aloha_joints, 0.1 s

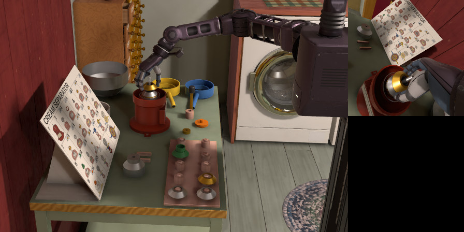R joints 83 61 -94 69 108 -46 -30, 582 -345 154, 0 1 -100, 86 50 1, 52, tips 13 7 105, 20 72 106, 5 71 105, -8 35 47, -18 35 43. Torso joints 641. Base. Camera 418 1341 892, 4 -89 -45, -100 -5 2
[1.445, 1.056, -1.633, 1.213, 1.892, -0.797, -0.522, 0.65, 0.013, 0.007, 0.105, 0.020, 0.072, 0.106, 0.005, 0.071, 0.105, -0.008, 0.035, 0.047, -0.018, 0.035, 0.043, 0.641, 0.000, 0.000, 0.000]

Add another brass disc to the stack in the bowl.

[1.407, 1.046, -1.627, 1.195, 1.900, -0.769, -0.544, 0.47, 0.014, 0.016, 0.105, 0.020, 0.066, 0.106, 0.005, 0.068, 0.105, -0.008, 0.034, 0.048, -0.018, 0.035, 0.043, 0.641, 0.000, 0.000, 0.000]
